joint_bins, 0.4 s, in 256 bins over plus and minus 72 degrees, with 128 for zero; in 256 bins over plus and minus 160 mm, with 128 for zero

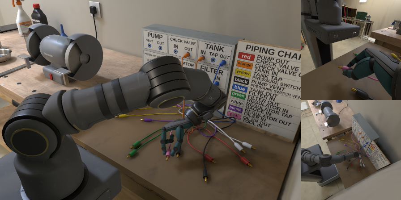R joints 50 68 43 75 -23 102 -102, 351 -128 45, -59 -18 -79, -36 93 6, 4, tips 14 27 105, 13 49 106, 6 38 52. Torso joints 543. Base. Camera -118 -407 550, 69 51 -51, 59 -81 -1

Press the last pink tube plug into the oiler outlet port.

142 116 134 137 153 107 150 0 130 131 127 129 125 126 128 128 128 128 128 128 128
